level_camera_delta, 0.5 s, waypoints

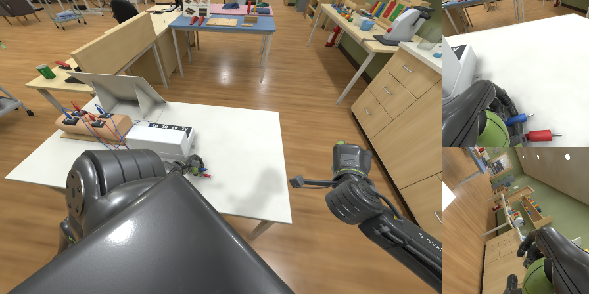R 363 399 252, 55 78 30, 20 -48 85, 18, tips 17 24 107, 17 70 107, 6 44 74, -10 41 65, -21 39 60. L -87 653 371, 47 88 -1, 0 -1 -100, 2, tips 19 -32 107, 19 -54 109, 7 -44 66, -10 -40 59, -21 -40 53. Base. Head 45 52. Camera 651, 0 79 62, 100 0 0

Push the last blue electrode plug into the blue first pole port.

R500500501500500500501t500500500i500500500m500500499r500500500l499500500 L500468501501499502499t499492495i502513493m500499497r500499498l500498498 B500500500 E499500
